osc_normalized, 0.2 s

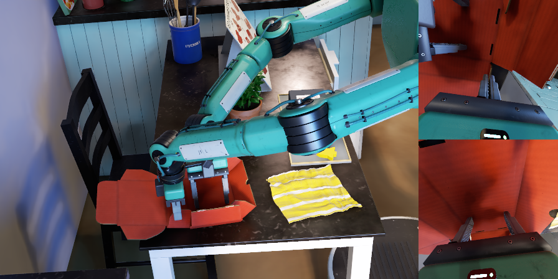R 657 187 18, -7 41 -91, -99 -16 0, 72. L 742 276 55, 0 1 -100, -15 99 1, 2. Base. Camera 558 1400 1043, 6 -83 -56, -100 -2 -8

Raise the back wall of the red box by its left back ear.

[0.000, 0.000, 0.000, 0.000, 0.000, 0.000, -0.32, -0.052, -0.007, 0.022, 0.029, -0.199, 0.000, 1.00, 0.000, 0.000, 0.000]
